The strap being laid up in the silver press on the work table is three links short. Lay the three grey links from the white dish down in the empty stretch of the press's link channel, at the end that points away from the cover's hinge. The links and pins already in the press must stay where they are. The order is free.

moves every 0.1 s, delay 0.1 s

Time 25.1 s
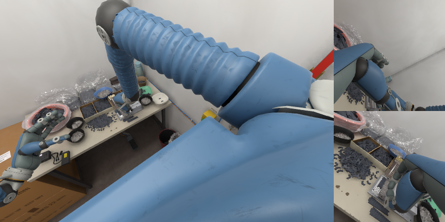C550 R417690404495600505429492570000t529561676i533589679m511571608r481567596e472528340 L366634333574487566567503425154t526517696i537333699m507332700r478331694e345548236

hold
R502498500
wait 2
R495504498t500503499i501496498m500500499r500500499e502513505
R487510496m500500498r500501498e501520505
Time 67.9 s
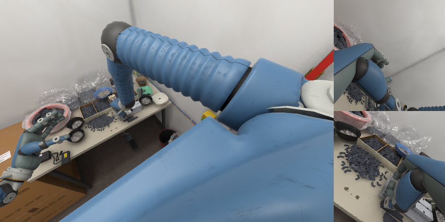C550 R409701400494600506429492570000t530561676i533589679m511571605r482568593e470539340 L366634333574487566567503425154t526517696i537333699m507332700r478331694e345548236

Rt500497500i500503500
Rt500496500i500505500
Rt500496500i499505500
Rt500497500i499503500
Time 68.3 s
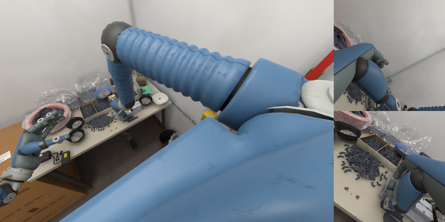C550 R409701400494600506429492570000t530558676i533594679m511571605r482568593e470539340 L366634333574487566567503425154t526517696i537333699m507332700r478331694e345548236

hold
Rm500499503r500499503
Rm500499508r500498507
Rm500500510r500497510
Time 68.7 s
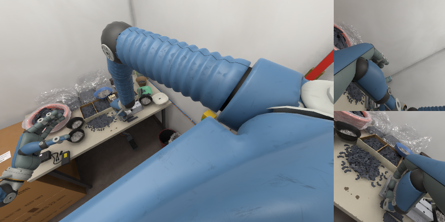C550 R409701400494600506429492570001t530556676i532595679m511570608r482567596e470539340 L366634333574487566567503425154t526517696i537333699m507332700r478331694e345548236

Rm500500510r500499508
Rm500499505r500499506
Rm499500504
hold
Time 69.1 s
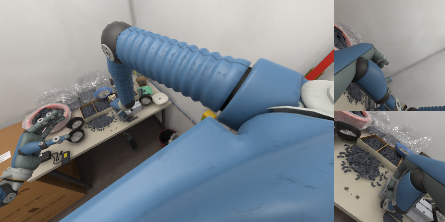C550 R409701400494600506429492570000t530556676i532595679m511569617r482565605e470539340 L366634333574487566567503425154t526517696i537333699m507332700r478331694e345548236

R502496500m500501502r500500501
R503492500
R505486500
R510481501501502501500e505490506
R514477502501504501500e507484507
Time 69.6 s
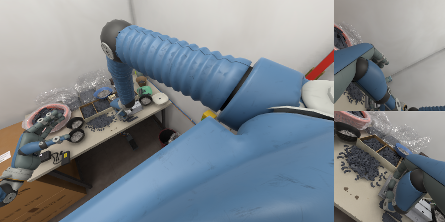C550 R410699400494600506429492570001t530556676i532595679m511570619r482565606e471536340 L366634333574487566567503425154t526517696i537333699m507332700r478331694e345548235

R519474503501505502500e507481506
R519474504501505502500e506481504
R518478503501505501500e506484504
R514484502
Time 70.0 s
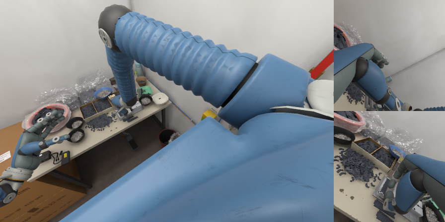C550 R415691401492599509433488573001t530556676i532595679m511570619r482565606e472528341 L366634332574487566566503425154t526517696i537333699m507332700r478331694e345548235

R508490501
hold
hold
R502498500
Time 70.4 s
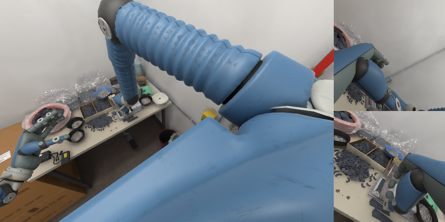C550 R417688402492599509435488575001t530556676i532595679m511570619r482565606e473526341 L366634333574487566567503425154t526517696i537333699m507332700r478331694e345548236

hold
hold
Rt503501500i499503502m500500501
Rt531515502i498522510m499499516r500499506
Rt562540492i500577509m496531562r498506542
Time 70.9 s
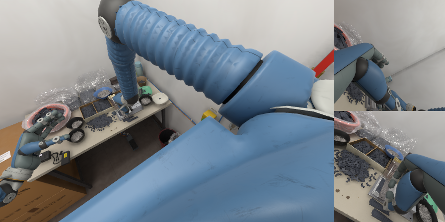C550 R417688402493599509435489575001t532557677i532597680m511570620r482565607e473525341 L366634333574487566567503425154t526517696i537333699m507332700r478331694e345548235

Rt569564472i504610487m493608576r493563582
Rt543577452i510595470m498658531r489647554
Rt504571447i513547475m501638476r490654501
Ri511515488r494598463
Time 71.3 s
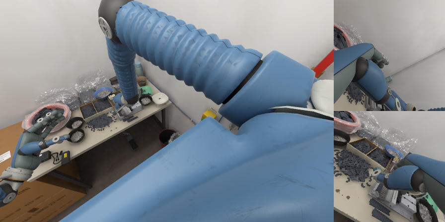C550 R417688402492599509435488575051t611632642i538714668m505704693r472671692e474526342 L366634333574487566567503425154t526517696i537333699m507332700r478331694e345548235

Rt492518484i505504497m501519483
Rt500494505i494477520m500479516r500499501
Rt495468520i486426541m499406536r502450531
Rt475447523i489377536m501347495r508370520
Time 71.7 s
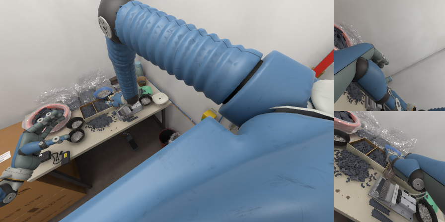C550 R417688402493599509435488575040t600661619i543717667m507737670r469728658e473525341 L366634333574487566567503425154t526517696i537333699m507332700r478331694e345548235

Rt454434508i495391514m503365437r511350455
Rt450442491i499438498m504430428r509399422
Rt467463490i499481496
Rt482483492i500495499m501496489
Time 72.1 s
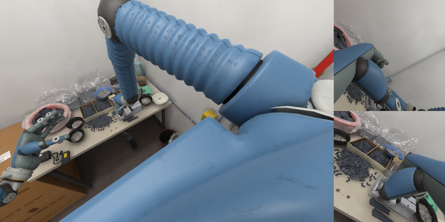C550 R418688402493599509435489575000t550581637i531588701m510571630r481565622e473525341 L366634332574487566567503425154t526517696i537333699m507332700r478331694e345548235

Rt496497497i500497499m500499492r501500491
R500499499501501502500t496496497i501492498m500500494r500501493
R499500498503501503500i500494498e499512502
R497502496506502505500i501495498e497518501
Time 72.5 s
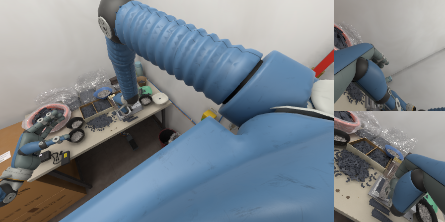C550 R417688402493599509435488575000t539572630i531582700m510570620r482565608e473526341 L366634333574487566567503425154t526517696i537333699m507332700r478331694e345548235

R496504495508502507500e499520503
R495505495510503508500e501525506
R495506495511503509500i500497499e504530510
R494506495511503509500i500496499e507532513
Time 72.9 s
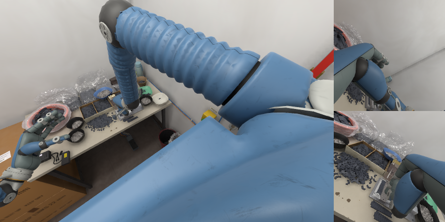C550 R415690401485597518438477575000t537570629i532577698m511570620r481565606e473531342 L366634333574487566567503425154t526517696i537333699m507332700r478331694e345548236

R495506495511503509500e506534511
R494506495511503509500i500501501e505536509
R496507495511503509500i499503501e508538511
R497507496509502508500e510537512
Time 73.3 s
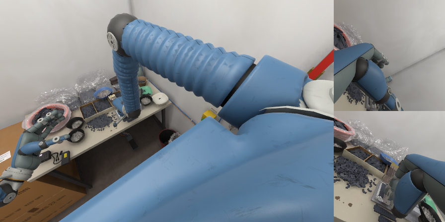C550 R412692400477593530444462574000t537570629i532577698m511570620r481565606e475540345 L366634333574487566567503425154t526517696i537333699m507332700r478331694e345548235

R498510497506501505500e509533510
R497510499
hold
hold
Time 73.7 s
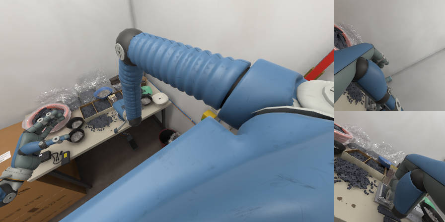C550 R411695400473589537447455572000t537570629i532577698m511570620r481565606e477547347 L366634333574487566567503425154t526517696i537333699m507332700r478331694e345548236

hold
hold
R503500499
R503501500
hold
